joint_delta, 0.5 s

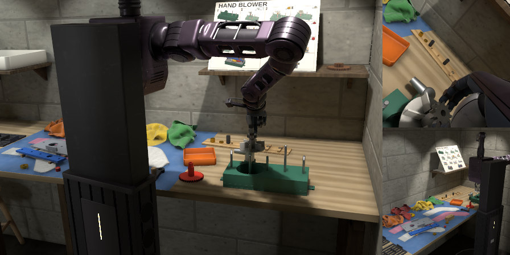R joints 57 100 -104 139 14 -31 63, 286 -290 165, 0 0 -100, 96 29 0, 24, tips 12 20 104, 20 58 105, 5 55 105, -9 36 47, -18 35 43. Torso joints 779. Base. Camera -890 -747 579, 82 49 -29, 50 -87 -4

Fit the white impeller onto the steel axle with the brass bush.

R501519451509426515542485t502514497i499491498m500495498r500500500l500500500 B500500500
